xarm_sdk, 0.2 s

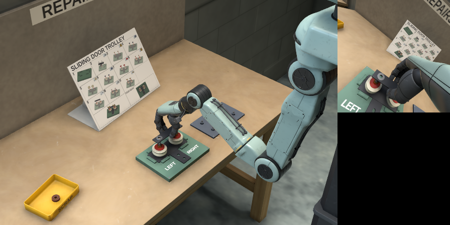R 599 22 109, 4 0 -100, 100 -2 4, 25, tips 19 33 148, 31 77 150, 8 77 149, -14 52 67. Base. Camera -394 1164 1390, 51 -60 -62, -75 -66 1
arm.set_servo_cartesian([599.0, 22.0, 109.4, 177.8, 0.2, 88.8])
arm.set_gripper_position(188)
arm.move_thumb(19.5, 32.7, 148.3)
arm.move_index(30.6, 77.1, 149.6)
arm.move_middle(8.2, 77.4, 149.5)
arm.move_ring(-13.6, 52.2, 66.9)
base.move(0.0, 0.0, 0.0)

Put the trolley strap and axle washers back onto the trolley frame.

arm.set_servo_cartesian([598.4, 21.4, 107.0, 178.1, 0.5, 88.9])
arm.set_gripper_position(77)
arm.move_thumb(20.5, 44.9, 145.5)
arm.move_index(29.8, 71.2, 148.3)
arm.move_middle(7.9, 72.9, 147.4)
arm.move_ring(-13.6, 52.2, 66.8)
base.move(0.1, 0.0, 0.0)
